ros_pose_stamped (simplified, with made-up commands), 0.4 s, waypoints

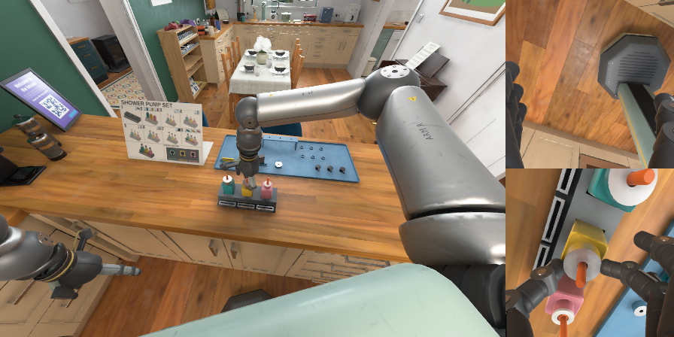R 534 -84 1060, 9 2 -100, 99 14 9, 31, tips 0 -33 145, 23 50 148, 0 16 140, -23 63 146. L 301 362 1037, 0 0 -100, 0 -100 0, 126, tips 0 76 145, 23 -74 147, 0 -74 147, -23 -74 147. Base. Camera 133 -15 1589, 65 -15 -75, -22 -98 0
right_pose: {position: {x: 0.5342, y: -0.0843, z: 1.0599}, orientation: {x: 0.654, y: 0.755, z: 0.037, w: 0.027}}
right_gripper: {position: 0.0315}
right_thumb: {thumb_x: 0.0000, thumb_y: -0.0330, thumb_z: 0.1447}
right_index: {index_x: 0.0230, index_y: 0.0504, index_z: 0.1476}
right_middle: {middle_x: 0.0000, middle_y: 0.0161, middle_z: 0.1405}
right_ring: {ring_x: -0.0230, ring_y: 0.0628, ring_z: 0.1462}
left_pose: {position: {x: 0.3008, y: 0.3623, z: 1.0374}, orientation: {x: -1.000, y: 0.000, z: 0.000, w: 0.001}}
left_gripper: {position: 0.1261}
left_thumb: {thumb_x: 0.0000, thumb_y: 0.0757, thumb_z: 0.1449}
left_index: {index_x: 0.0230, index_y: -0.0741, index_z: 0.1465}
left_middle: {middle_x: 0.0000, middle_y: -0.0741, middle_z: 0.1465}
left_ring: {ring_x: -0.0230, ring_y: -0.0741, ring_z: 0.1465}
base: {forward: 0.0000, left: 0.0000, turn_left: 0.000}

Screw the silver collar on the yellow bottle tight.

right_pose: {position: {x: 0.5286, y: -0.0847, z: 1.0594}, orientation: {x: 0.651, y: 0.758, z: 0.034, w: 0.023}}
right_gripper: {position: 0.0124}
right_thumb: {thumb_x: 0.0000, thumb_y: -0.0115, thumb_z: 0.1388}
right_index: {index_x: 0.0230, index_y: 0.0408, index_z: 0.1470}
right_middle: {middle_x: 0.0000, middle_y: 0.0136, middle_z: 0.1438}
right_ring: {ring_x: -0.0230, ring_y: 0.0491, ring_z: 0.1484}
left_pose: {position: {x: 0.2982, y: 0.3613, z: 1.0387}, orientation: {x: -1.000, y: 0.000, z: -0.001, w: 0.001}}
base: {forward: -0.0001, left: -0.0001, turn_left: -0.001}
